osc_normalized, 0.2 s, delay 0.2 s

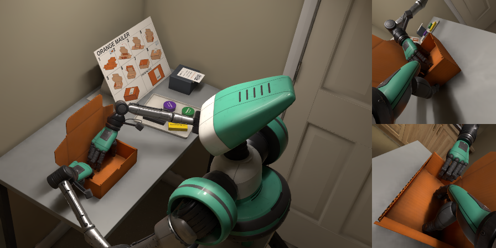R 574 -32 816, 2 1 -100, 0 100 1, 84, tips 16 -5 124, 21 95 126, 4 94 125, -12 97 122, -27 95 107. L 558 122 827, 21 -18 -96, 0 98 -18, 16, tips 16 -39 123, 21 -70 125, 5 -70 124, -12 -69 121, -27 -81 110. Base. Camera -243 1056 2158, 32 -70 -64, -86 -50 12

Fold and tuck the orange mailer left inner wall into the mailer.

[0.000, 0.000, 0.000, 0.000, 0.000, 0.000, -0.71, 0.000, 0.000, 0.000, 0.000, 0.000, 0.000, 0.000, 0.000, 0.000, 0.000, 0.000, 0.000, 0.000, 0.000, 0.000, -0.004, 0.027, 0.007, 0.000, 0.000, 0.000, 1.00, 0.000, 0.000, 0.000, 0.000, 0.000, 0.000, 0.000, 0.000, 0.000, 0.000, 0.000, 0.000, 0.000, 0.000, 0.000, 0.000, 0.000, 0.000]
